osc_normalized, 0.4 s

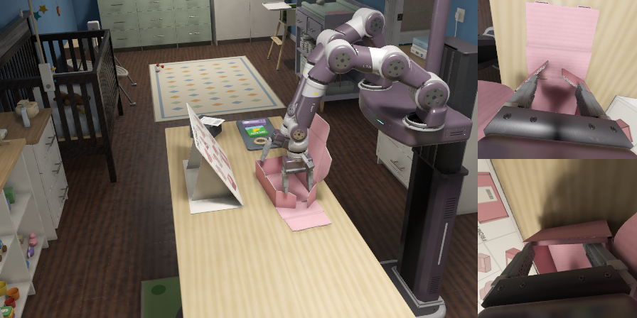R 484 -118 70, 39 -2 -92, -92 0 -39, 94. L 460 118 81, -1 0 -100, 100 0 -1, 75. Base. Camera 875 1510 961, -13 -88 -47, -98 17 -4

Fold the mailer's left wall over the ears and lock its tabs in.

[-0.002, -0.003, 0.022, 0.007, 0.001, -0.006, -0.99, 0.003, -0.002, 0.001, -0.002, 0.000, 0.006, -0.61, 0.000, 0.000, 0.000]
